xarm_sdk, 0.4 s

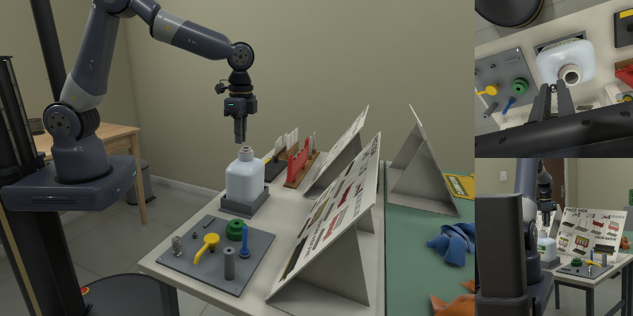R 549 -5 229, -1 0 -100, 43 90 0, 12. Camera 558 -749 450, -2 93 -35, 100 2 0
arm.set_servo_cartesian([549.2, -5.1, 229.2, -180.0, -0.3, 154.3])
arm.set_gripper_position(93)

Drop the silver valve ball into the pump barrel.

arm.set_servo_cartesian([566.7, 19.5, 222.4, -180.2, -0.4, 154.3])
arm.set_gripper_position(0)
